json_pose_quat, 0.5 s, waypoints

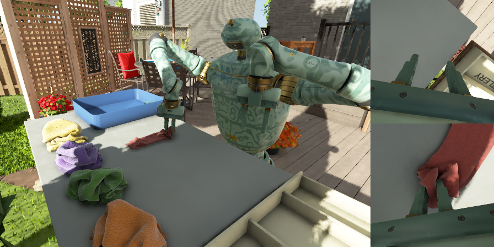R 486 -100 824, 5 -6 -100, 65 -76 8, 16. L 444 288 972, 0 -1 -100, -35 94 0, 50. Base. Camera 975 620 1232, -58 -72 -39, -78 62 1
{"right": {"position": [0.486, -0.100, 0.824], "rotation": [0.036, 0.937, 0.347, 0.012], "gripper": 0.016}, "left": {"position": [0.444, 0.288, 0.972], "rotation": [0.001, 0.179, -0.984, 0.003], "gripper": 0.050}, "base": [0.000, 0.000, 0.000]}

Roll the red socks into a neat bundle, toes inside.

{"right": {"position": [0.494, -0.109, 0.827], "rotation": [0.002, 0.938, 0.347, 0.000], "gripper": 0.004}}
